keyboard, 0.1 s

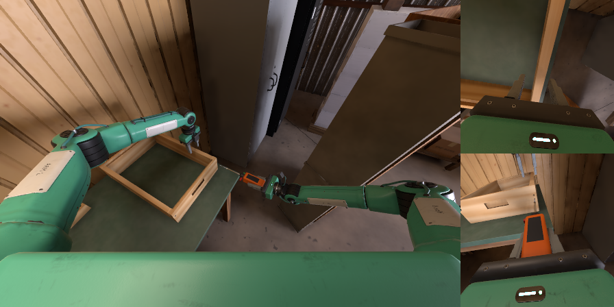R 114 713 407, -84 27 47, 49 0 87, 42. L -205 640 575, -1 100 -1, 49 1 87, 51. Base. Head 0 50. Camera 1577, 0 77 64, 100 0 0

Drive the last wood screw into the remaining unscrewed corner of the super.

R> x10 L> d1 f12 w2
